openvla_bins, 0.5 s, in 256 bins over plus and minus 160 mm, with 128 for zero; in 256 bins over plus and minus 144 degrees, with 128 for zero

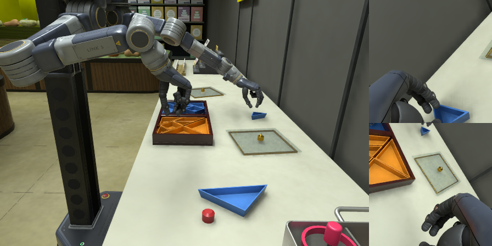R -36 -36 778, -8 94 32, 83 -11 55, 15, tips 15 32 124, 24 61 125, 7 62 125, -10 40 66, -21 39 59. L 335 -87 1280, 23 94 27, -91 11 40, 14, tips 15 -32 124, 24 -61 126, 7 -61 125, -10 -40 66, -22 -39 59. Base. Camera 445, 1 -93 -36

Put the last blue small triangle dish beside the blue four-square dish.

128 128 128 128 128 128 38 128 128 128 128 128 128 128 128 128 128 128 128 128 128 128 127 137 131 128 128 128 38 128 128 128 128 128 128 128 128 128 128 128 128 128 128 128 128 128 128
